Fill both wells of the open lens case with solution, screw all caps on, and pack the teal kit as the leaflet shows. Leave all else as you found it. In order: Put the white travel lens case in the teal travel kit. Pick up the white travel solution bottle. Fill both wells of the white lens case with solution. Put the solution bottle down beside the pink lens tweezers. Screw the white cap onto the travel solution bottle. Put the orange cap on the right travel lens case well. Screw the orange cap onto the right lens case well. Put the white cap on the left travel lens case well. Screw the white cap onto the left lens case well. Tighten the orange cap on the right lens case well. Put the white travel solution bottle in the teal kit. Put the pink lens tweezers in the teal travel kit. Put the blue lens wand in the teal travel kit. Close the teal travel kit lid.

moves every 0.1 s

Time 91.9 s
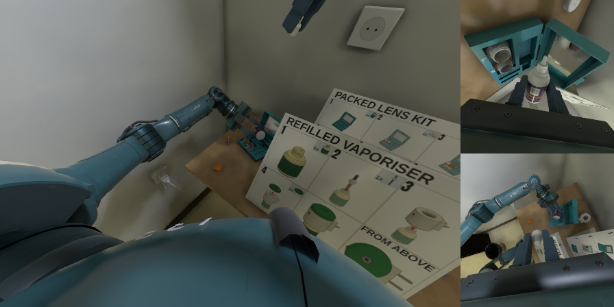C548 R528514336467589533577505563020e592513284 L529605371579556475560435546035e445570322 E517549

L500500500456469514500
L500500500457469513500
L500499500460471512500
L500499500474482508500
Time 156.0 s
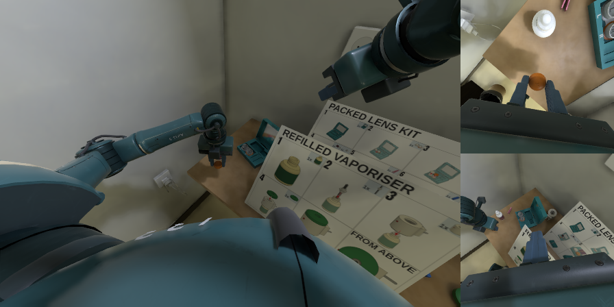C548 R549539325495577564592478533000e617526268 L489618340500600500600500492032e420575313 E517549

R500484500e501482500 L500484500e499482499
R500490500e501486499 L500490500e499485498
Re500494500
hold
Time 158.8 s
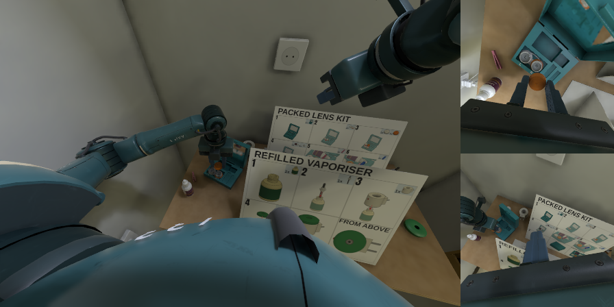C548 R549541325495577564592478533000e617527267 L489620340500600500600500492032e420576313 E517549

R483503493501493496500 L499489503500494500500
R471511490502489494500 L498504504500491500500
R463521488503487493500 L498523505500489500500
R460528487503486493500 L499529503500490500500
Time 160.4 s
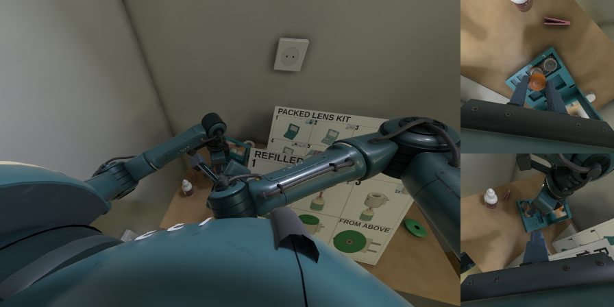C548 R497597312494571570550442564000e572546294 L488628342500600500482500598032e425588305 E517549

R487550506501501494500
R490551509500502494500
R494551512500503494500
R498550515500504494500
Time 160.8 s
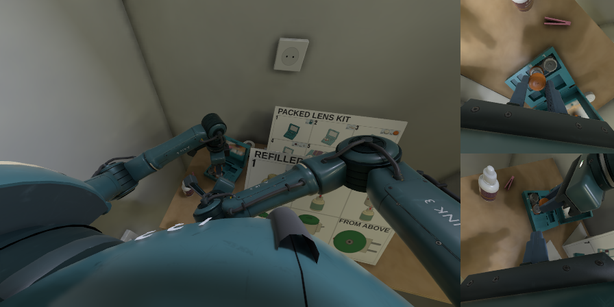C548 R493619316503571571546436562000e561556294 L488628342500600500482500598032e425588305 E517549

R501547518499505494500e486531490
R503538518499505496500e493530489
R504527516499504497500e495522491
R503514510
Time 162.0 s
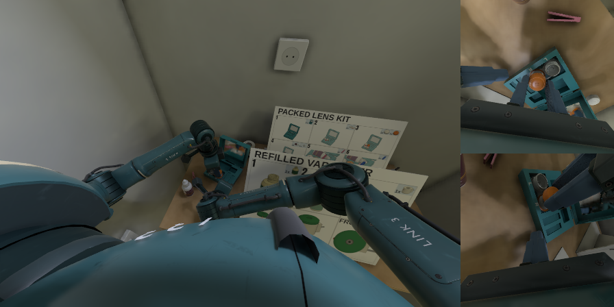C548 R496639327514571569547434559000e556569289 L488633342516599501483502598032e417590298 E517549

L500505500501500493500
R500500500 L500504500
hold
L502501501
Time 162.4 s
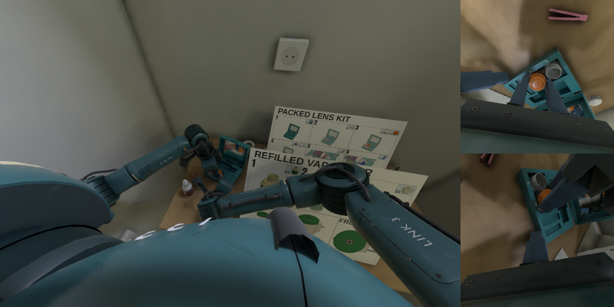C548 R496639328514571569547434559000e557569289 L487635342524597503483501598032e415591296 E517549

L504501501500500501500
L503501501500500505500
L502501500499500510500
L502503500497500514500
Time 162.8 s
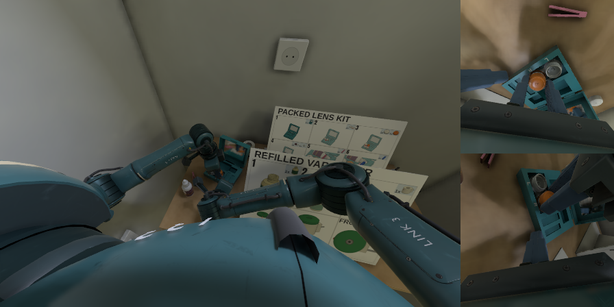C548 R496639328514571569547434559000e557569289 L489635342517599502483501598032e418591298 E517549

L502504501497500516500
L500502501498500511500
L500500500
hold
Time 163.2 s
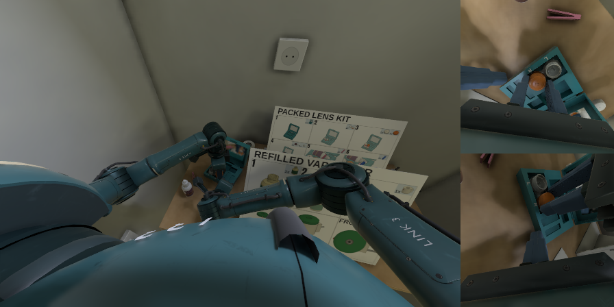C548 R496639328514571569547434559000e556569289 L489636342502600499483501598032e425590302 E517549

hold
hold
hold
hold
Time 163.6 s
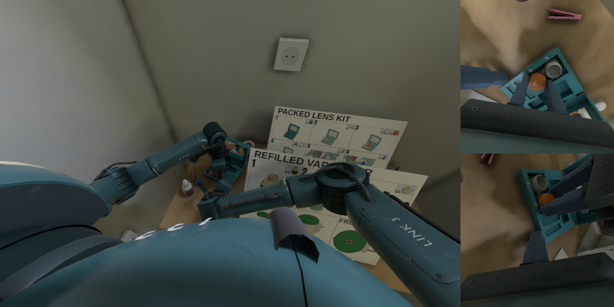C548 R496639328514571569547434559000e557569289 L489636342502600499483501598032e425590302 E517549

hold
L499502500500500501500
L499503500500500502500
hold
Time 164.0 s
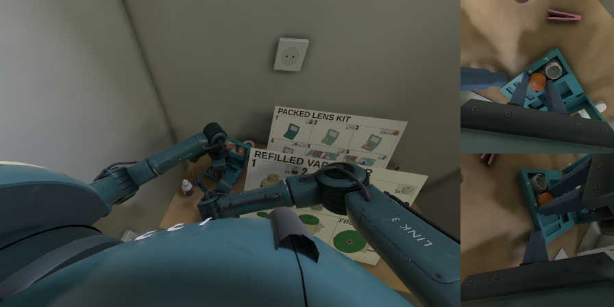C548 R496639328514571569547434559000e557569289 L489637342500600499483501598032e426590303 E517549

L500502500500501500500
L500502500500505500500
L499502500500508500500
L499502500500510500500
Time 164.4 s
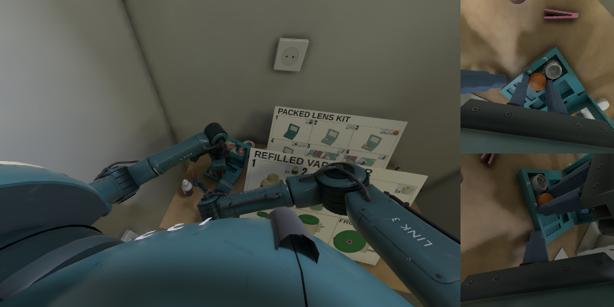C548 R496639328514571569547434559000e557569289 L489637342500600499489501599032e426590303 E517549

L499502499500511500500
L499502499500511500500
L499502499500513500500
L499502500500525500500
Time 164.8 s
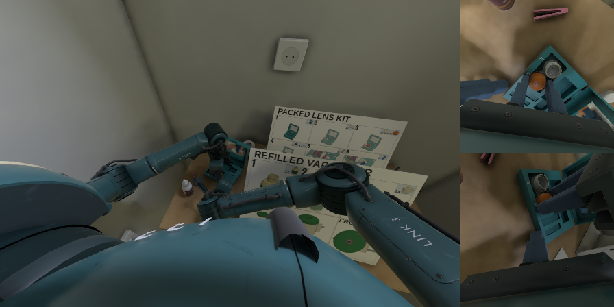C548 R496639328514571569547434559000e557569289 L489637342500600499502501600032e425589304 E517549

L499502500500538500500
L499502500500545500500
L499502499500547500500
L499502499500547500500
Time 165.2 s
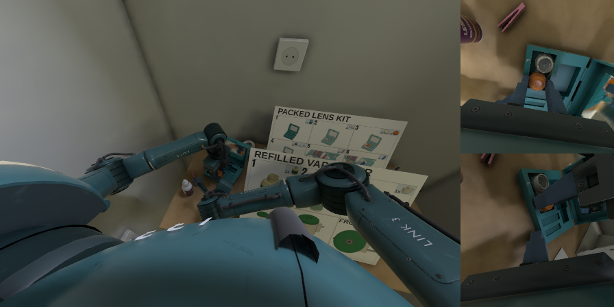C548 R496639328514571569547434559000e557569289 L488637342500600499561501579032e422584307 E517549

L499502499500546500500
L499502500500546500500
L499502500500543500500
L499502500500528500500
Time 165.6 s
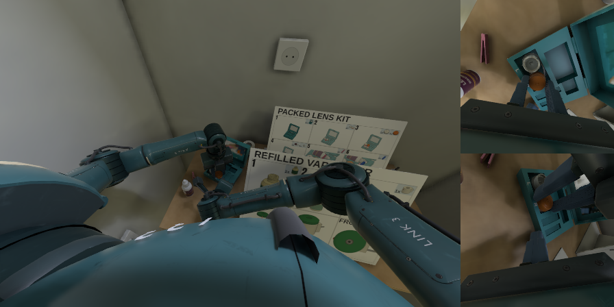C548 R496639328514571569547434559000e557569289 L488637342500600499594500533032e420580310 E517549

L500502499499511500510
L500502499499502500509
hold
hold
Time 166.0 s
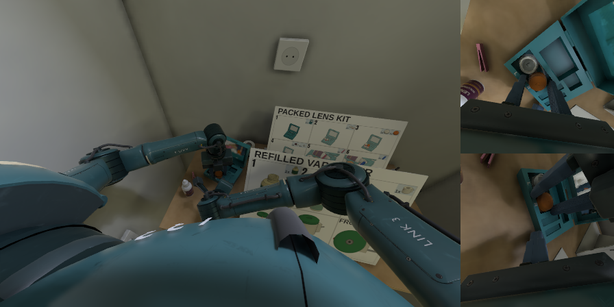C548 R496639327514571569547434559000e557569289 L488638341500600499599500517041e420580310 E517549

L500500500500497500500
L500500501500477500500
L500499501500456500500
L500499500500445500500
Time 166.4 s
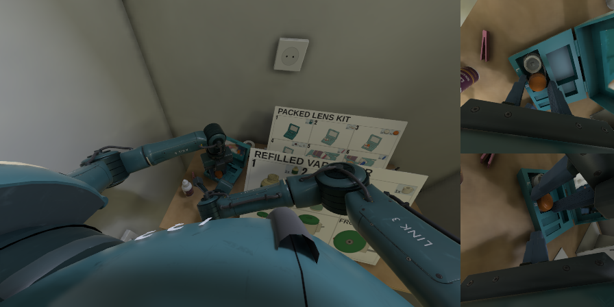C548 R496639328514571569547434559000e557568289 L488638342500600499592501539041e421582309 E517549

L500499499500443500500
L500499500500443500500
L500499501500447500500
L500500500500466500500
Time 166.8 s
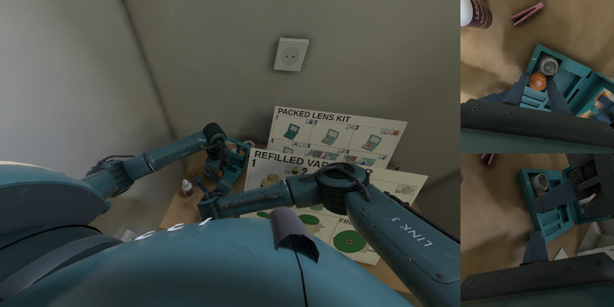C548 R496639328514571569547434559000e557568289 L488637342500600499526501597041e423587305 E517549

hold
hold
L500500500500500500481
hold
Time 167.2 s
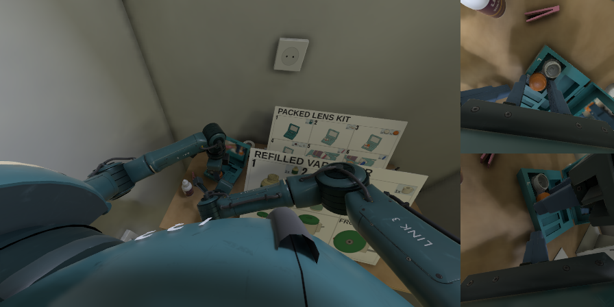C548 R496639328514571569547434559000e557569289 L488637341500600499515501599035e423588304 E517549

hold
hold
L500500500500504500500
L500500500500524500500
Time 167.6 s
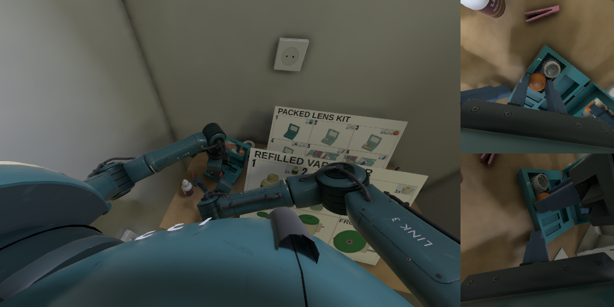C548 R496639328514571569547434559000e557569289 L488637341501600499516501599031e423587304 E517549

L500500500500545500500
L500501500500555500500
L500501500500556500500
L500501500500557500500
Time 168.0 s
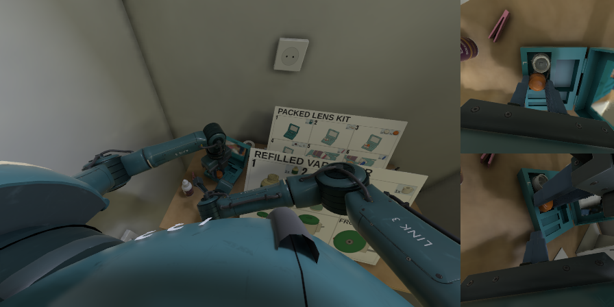C548 R496639328514571569547434559000e557569289 L488637342500600499578501563031e421582308 E517549

L500501500500553500500
L499501499500534500500
L499501499500513500510
hold
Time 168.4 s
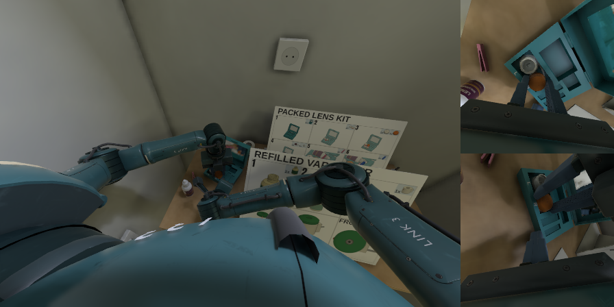C548 R496639327514571569547434559000e557569289 L488637341500600499599500516035e420579310 E517549

L500500500
hold
L500500501500496500500
L500500501500477500500
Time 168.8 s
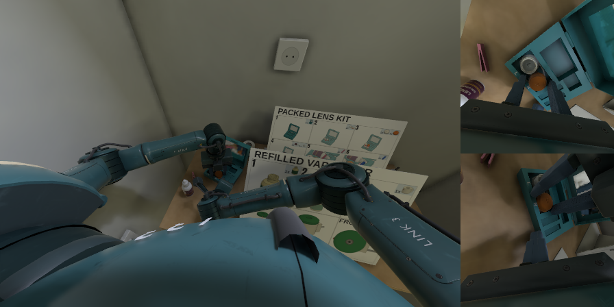C548 R496639327514571569547434559000e557568289 L488637341500600499599500517041e420579310 E517549

L500500500500456500500
L501499500500445500500
L501499499500443500500
L500500500500443500500
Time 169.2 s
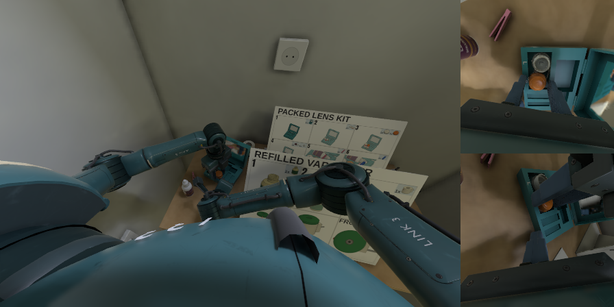C548 R496639328514571569547434559000e557568289 L488637341500600499561501579041e422584307 E517549

L500500501500447500500
L500500500500466500500
L500500500500487500500
hold
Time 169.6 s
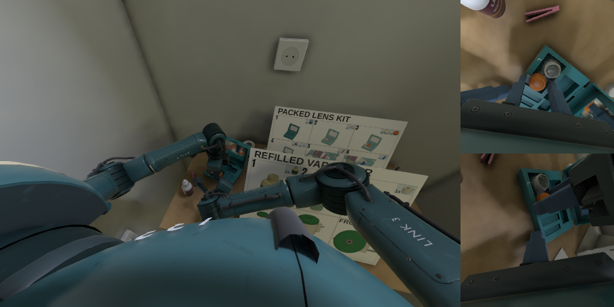C548 R496639328514571569547434559000e557568289 L488637341500600499515501599041e423587305 E517549

L500500500500500500481
hold
hold
hold
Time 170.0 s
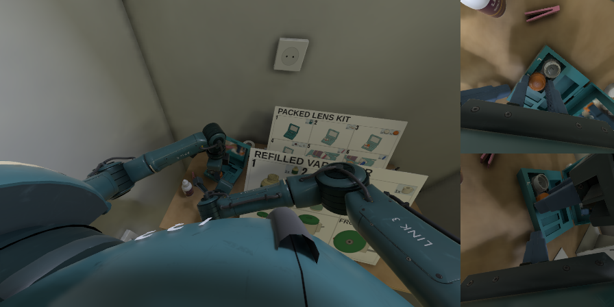C548 R496639328514571569547434559000e557569289 L488637341501600499514501599032e423587305 E517549

L500500500500504500500
L500500500500524500500
L500501500500544500500
L500501500500555500500
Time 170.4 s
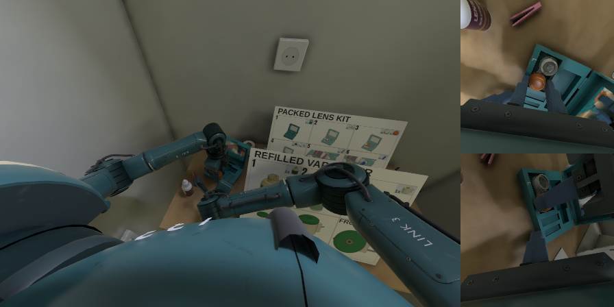C548 R496639328514571569547434559000e557568289 L488637341500600499546501589032e422585306 E517549

L500501500500557500500
L500501500500557500500
L500501499500553500500
L499501499500534500500
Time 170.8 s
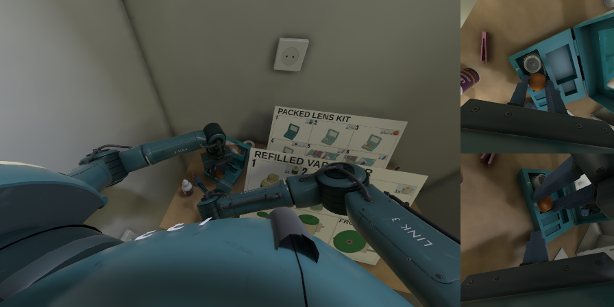C548 R496639328514571569547434559000e557569289 L488637342500600499593500536032e420580310 E517549

L499501499500513500510
L499501500500502501509
hold
hold
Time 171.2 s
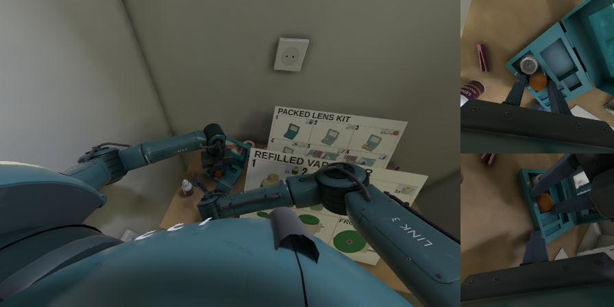C548 R496639327514571569547434559000e557568289 L488637341500600499599500516041e420579310 E517549

L501499500500496500500
L501499500500477499500
L500500500500456499500
L500500500500445500500
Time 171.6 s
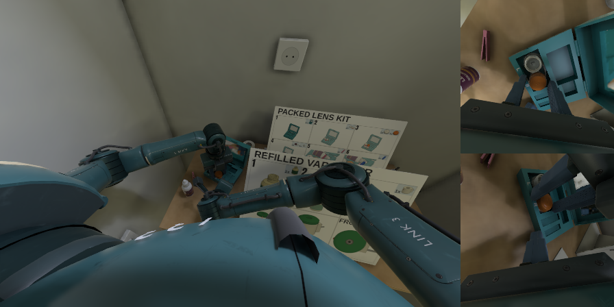C548 R496639328514571569547434559000e557569289 L488637342501600499588500547041e420581309 E517549

L500500500500443500500
L500500500500443500500
L500500500500447500500
L501500500500466500500
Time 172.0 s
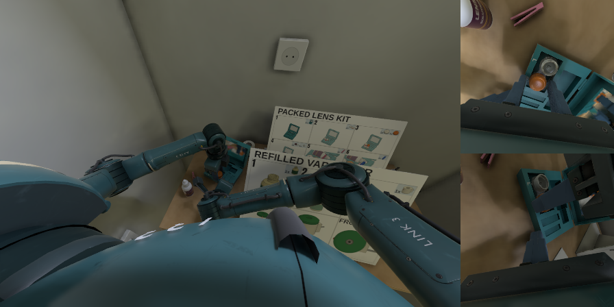C548 R496639328514571569547434559000e557568289 L488637341500600499535501594041e423586305 E517549

L500500500500487500500
hold
L500500500500500500482
hold
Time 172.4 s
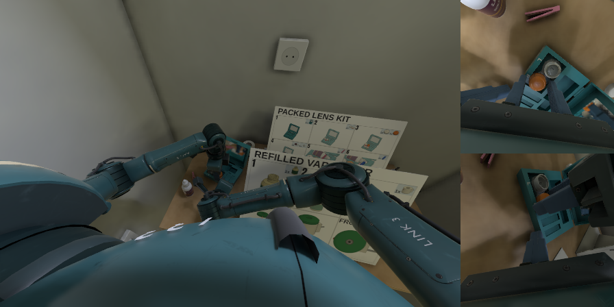C548 R496639328514571569547434559000e557569289 L488637341500600499514501599041e423587305 E517549

hold
hold
hold
hold
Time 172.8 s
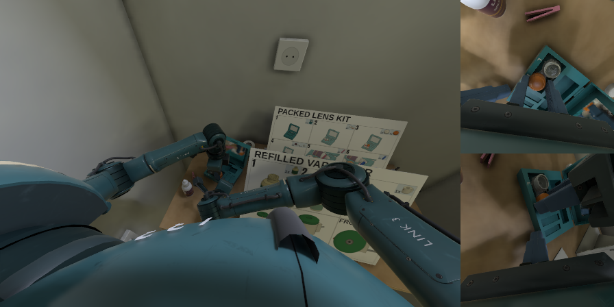C548 R496639328514571569547434559000e557569289 L488637341500600499514501599032e423587305 E517549

L500500500500504500500
L500500500500521500500
L500500500500539500500
L500500500500548500500
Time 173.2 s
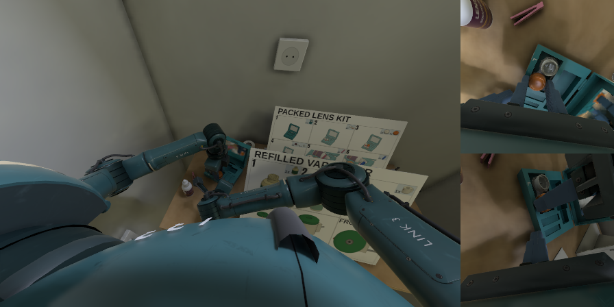C548 R496639328514571569547434559000e557569289 L488637341500600499543501591032e422585306 E517549

L499500500500550500500
L499501500500550500500
L499501499500547501500
L498501499500531502500
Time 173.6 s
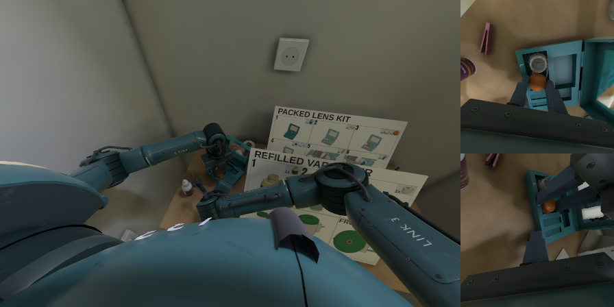C548 R495639327513572568547435560000e556569289 L489637342501600500591499542032e420581309 E517549

hold
L497501497
hold
hold
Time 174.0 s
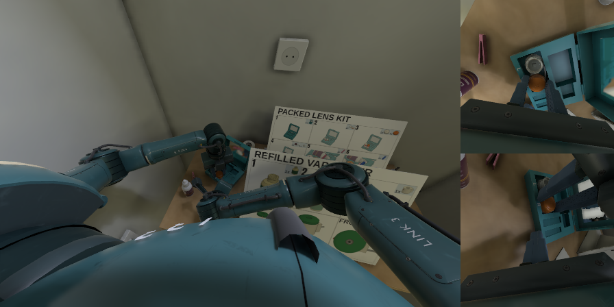C548 R495639327513572568547435560000e556569289 L489637342501600500594499533032e420580310 E517549

hold
hold
hold
hold
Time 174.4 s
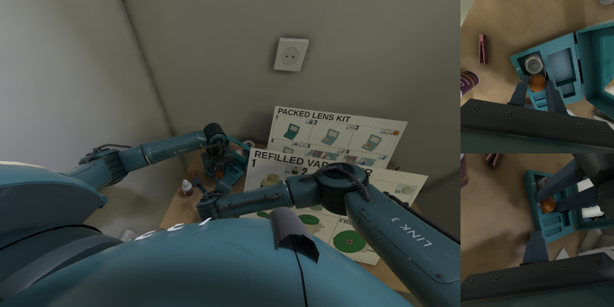C548 R495639327513572568547435560000e556569289 L489637342501600500595499533032e420580310 E517549

hold
hold
hold
hold
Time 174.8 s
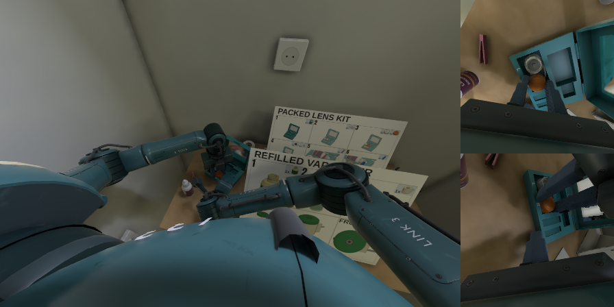C548 R495639327513572568547435560000e556569289 L488637342501600500595499533032e420580310 E517549

hold
hold
hold
hold
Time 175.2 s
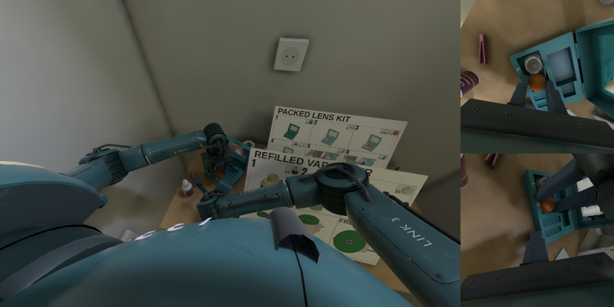C548 R495639327513572568547435560000e556569289 L488637342501600500595499532032e420580310 E517549

hold
hold
hold
L498501498499495501500
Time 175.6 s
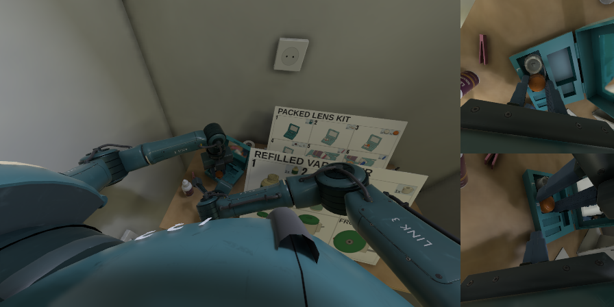C548 R495639327513572568547435560000e556569289 L488637342501600500595499532032e420580310 E517549

L499501499499489501510
L500501499499491500507
hold
hold
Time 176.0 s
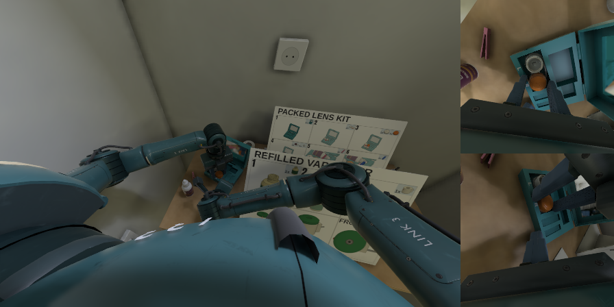C548 R496639327514571569547434559000e557569289 L488637342501600499591500542039e420581309 E517549

hold
hold
hold
L500498500
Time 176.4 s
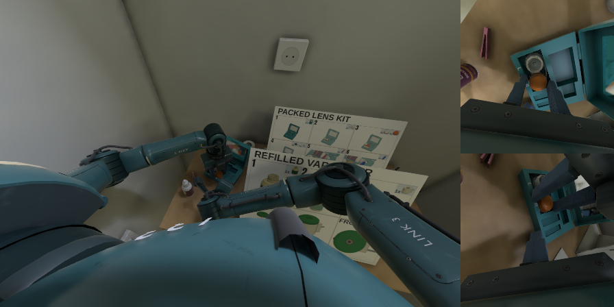C548 R496639328514571569547434559000e557568289 L488637342500600499591500542039e421581309 E517549

L500491500
L499483501500499500461
L500477504502497499500
L502473508503494498500
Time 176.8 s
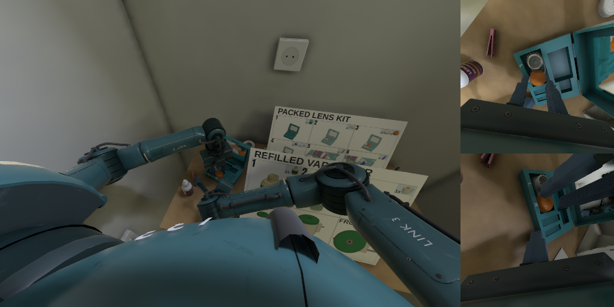C548 R496639328514571569547434559000e557569289 L488631342501600500590499544028e420579310 E517549

L504465514504491497500
L506459521505489496500
L509458528506488495500
L512462533506488495500
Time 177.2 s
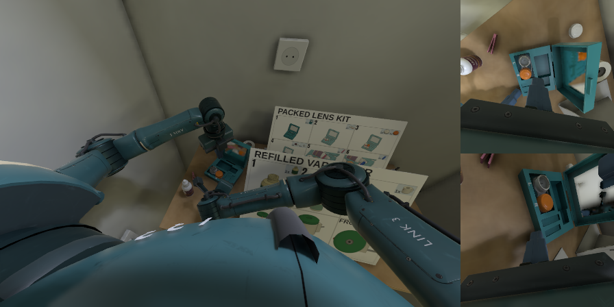C548 R496639328514571569547434559000e557569289 L491615351506600508582491556000e421574314 E517549

L515468538506488495500
L518475542506488494500
L520484545506487494500
L520495545506488493500
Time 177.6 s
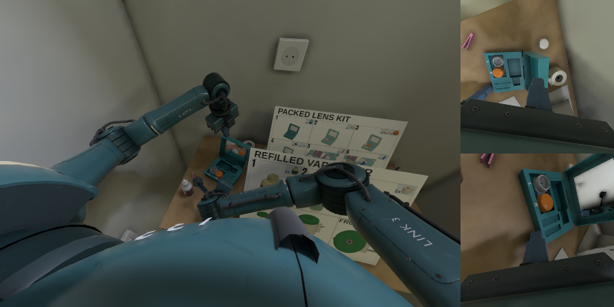C548 R496639328514571569547434559000e556569289 L497605366511598516571481568000e430569320 E517549

L518513538506488493500
L515528528505488493500
L508532511504490494500
L502528498504493495500
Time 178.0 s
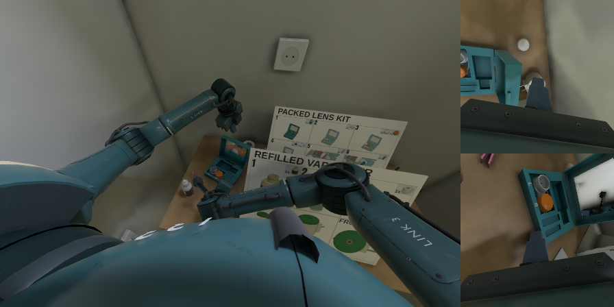C548 R496639327514571569547434559000e556568289 L504613380517595526554469578000e437572320 E517549

L499517495
L499507498501499499500
hold
L500500499
